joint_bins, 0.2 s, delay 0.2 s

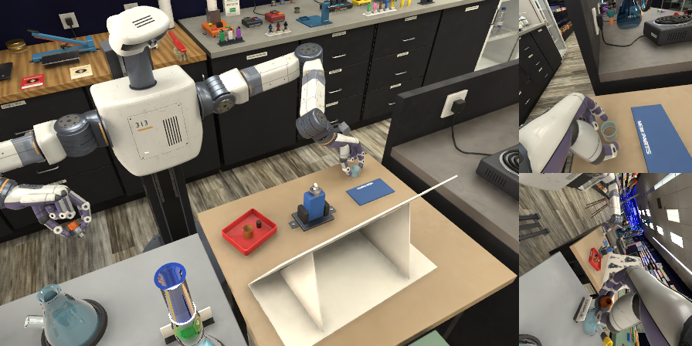R joints 83 89 -58 119 134 -65 -69, 421 -280 174, 45 22 -87, -6 98 21, 23, tips 15 28 124, 23 66 125, 6 67 125, -10 43 56, -22 42 51. L joints -23 100 16 124 52 -94 150, 454 508 23, 44 9 -89, 20 -98 0, 26, tips 15 -19 124, 15 -75 125, 6 -44 74, -10 -40 66, -21 -40 59. Torso joints 558. Base. Camera 1081 -159 743, -68 35 -64, 49 87 -4

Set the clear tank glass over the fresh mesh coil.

128 128 128 128 128 128 128 22 128 128 128 128 128 128 128 128 128 128 128 128 128 128 128 128 128 128 128 128 128 127 61 128 124 128 128 132 128 128 128 128 128 128 128 128 128 128 128 128 128 128
